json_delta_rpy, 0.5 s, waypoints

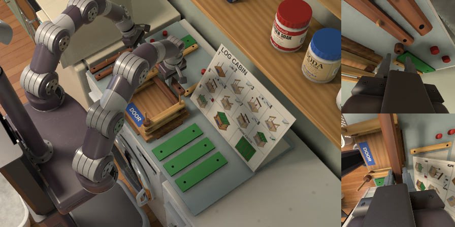R 499 22 214, 0 9 -100, 100 0 0, 25. L 533 298 73, 21 -36 -91, 86 50 0, 40. Base. Camera -53 -846 1694, 27 43 -86, 82 -57 -3

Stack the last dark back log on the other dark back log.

{"right": {"position": {"x": 0.2, "y": 0.0, "z": -11.7}, "rotation": {"roll": 0.0, "pitch": 0.0, "yaw": 0.2}, "grip": 0.00}, "left": {"position": {"x": 0.1, "y": 0.1, "z": 0.0}}, "base": {"forward": 0.1, "left": 0.0, "turn_left": 0.0}}
